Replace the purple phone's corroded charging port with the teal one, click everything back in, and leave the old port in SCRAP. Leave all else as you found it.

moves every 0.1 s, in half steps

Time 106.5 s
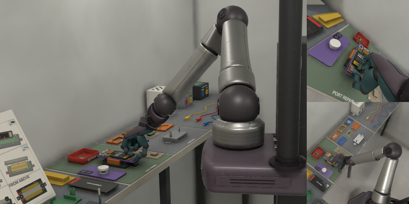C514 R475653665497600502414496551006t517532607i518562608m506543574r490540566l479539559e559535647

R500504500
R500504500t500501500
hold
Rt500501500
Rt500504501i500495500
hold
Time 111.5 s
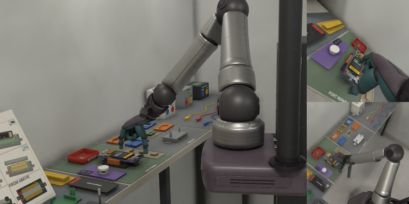C514 R474643664495600508410492542054t516500624i515594626m506543574r490540566l478539559e559527640

R472488467539446510500t500511500i500490500e567566541
R470488465543440512500t500504500i500498500
R468488461545436511500t500510500i500492500m500500498r500500498l501500498
R468490461547434511500t500501500i500499500m500501500r499500500l501500500
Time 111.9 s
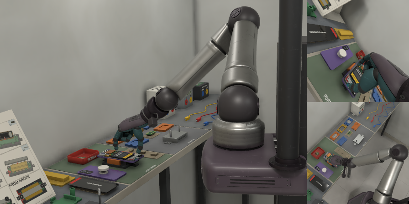C514 R469641659484595527402482508040t515509625i515585626m506543574r490540566l478539559e569537646

R468496461547434511500t500507500i500492500m500500499r500500499l500500499
R468502463547434511500t500498500i500501500m500500501r500500501l500500501
R468510463548434513500
R468516465548434513500
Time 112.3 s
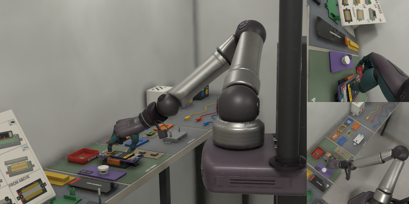C514 R462641654466584542408479466036t515512625i515582626m506543574r490540566l479539559e575549652

R470520465547434511500
R470522465547436511500
R472522467545438511500
R473522473541442510500
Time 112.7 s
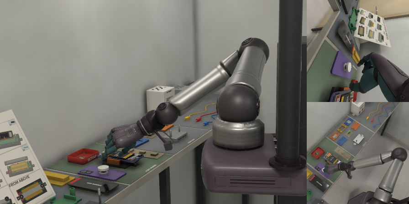C514 R457643649447571546425486435038t515510625i515583626m506543574r490540566l479539559e579564657

R477518476535452508500
R482514482527462505500
R489508487519476504500
hold
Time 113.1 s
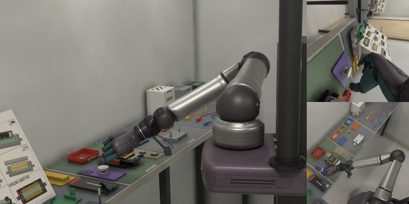C514 R453646645431559542447499415038t515510625i515583626m506543574r490540566l479539559e580575658

hold
hold
hold
R494516501t500503500i500498500
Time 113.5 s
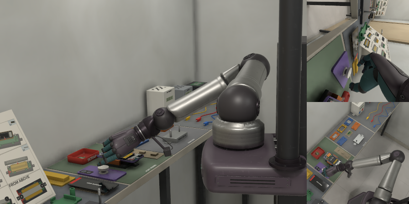C514 R452646645430558542449500414038t515510625i515583626m506543574r490540566l479539559e580576659

R486532503t500509499i501492499m500500498r500500498l500500499
R482540504t500503500i500497500m500501500r499500500l501500500
R486536503t500499500i500501500m500500501l500500501
R492524501r500500501l500500501
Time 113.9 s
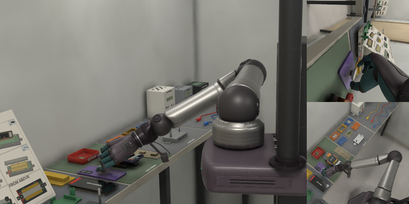C514 R450652646430558542449500414033t515514625i515580626m506544574r490540566l479539560e577581660

hold
hold
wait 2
Rt500506500i500495500
hold
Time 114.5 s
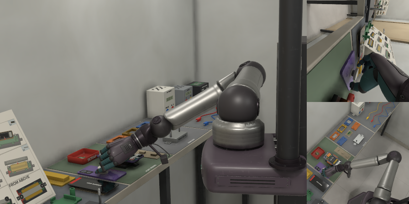C514 R450653646430558542449500414033t515513625i515580626m506543574r490540566l478539560e577582660

Ri500495500
Rt500504500i500495500
Rt500504500i500494500
Rt500504500i500494500
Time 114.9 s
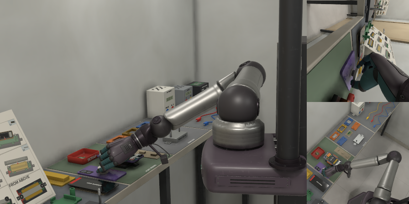C514 R450653646430558542449500414023t515520625i515573626m506543574r490540566l478539560e577582660

Rt500504500i500494500
Rt500501500i500498500
Rt500506499i501494499m500500499r500500499l500500499
Rt500512497i501489497m500500497r500500497l501500497
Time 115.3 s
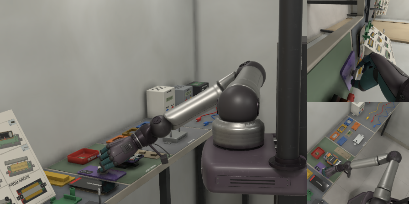C514 R450653646430558542449500414020t515521625i516570626m506543574r490540566l478539559e577582660

Rt501515496i502485496
Rt501514497m500500497r500500497l501501497
Rt501515497i502485496m500500497r500500497l501501497
Rm500500497r500500497
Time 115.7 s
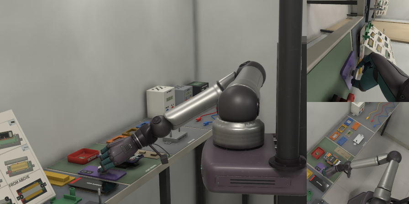C514 R450653646430558542449500414018t515523624i516568625m507543570r490540561l479540555e577582660

R500486500m500500497r500500497l500500498
R500464498m500500497r500500497l500500498
R507444509
R519430528500502500500m500500497r500501498l500501498e533448485
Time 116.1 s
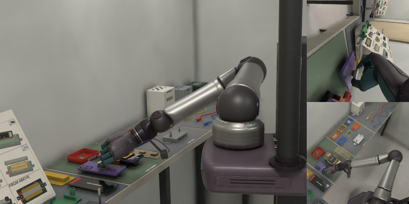C514 R450648647430558542448500414018t515523624i516568625m507543567r490540558l479540553e577579660

R536438557
R551458581
R558480596m500501498r499501499l500501499
R561492598
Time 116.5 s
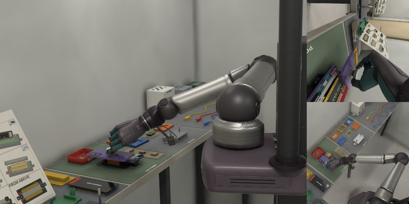C514 R457641658431558543448500415018t515523624i516568625m507544564r490541557l479541552e587577656

R553502585
R539510564t502515497m500501499r500501499
R524514540
hold
